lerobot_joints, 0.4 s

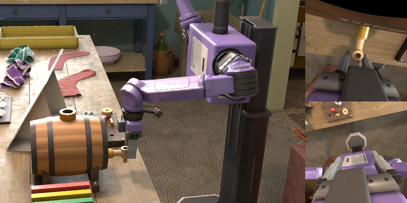R joints 160 20 79 81 96 146 -170, 291 -41 500, 0 0 -100, 0 -100 0, 94. L joints 135 72 37 103 -53 -91 50, 484 409 82, 4 -1 -100, -1 -100 1, 40. Torso joints 659. Camera 774 1876 874, -22 -90 -38, -97 22 4
{"right_j1.pos": 160.5, "right_j2.pos": 19.6, "right_j3.pos": 78.7, "right_j4.pos": 81.4, "right_j5.pos": 96.4, "right_j6.pos": 146.3, "right_j7.pos": -170.1, "right_grip.pos": 100, "left_j1.pos": 135.1, "left_j2.pos": 71.8, "left_j3.pos": 37.1, "left_j4.pos": 102.8, "left_j5.pos": -53.0, "left_j6.pos": -90.8, "left_j7.pos": 50.3, "left_grip.pos": 42, "t1.pos": 658.5}

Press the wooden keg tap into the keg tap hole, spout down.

{"right_j1.pos": 160.5, "right_j2.pos": 19.6, "right_j3.pos": 78.7, "right_j4.pos": 81.4, "right_j5.pos": 96.4, "right_j6.pos": 146.3, "right_j7.pos": -170.2, "right_grip.pos": 100, "left_j1.pos": 139.5, "left_j2.pos": 77.2, "left_j3.pos": 35.6, "left_j4.pos": 108.1, "left_j5.pos": -55.0, "left_j6.pos": -94.4, "left_j7.pos": 53.7, "left_grip.pos": 42, "t1.pos": 658.5}
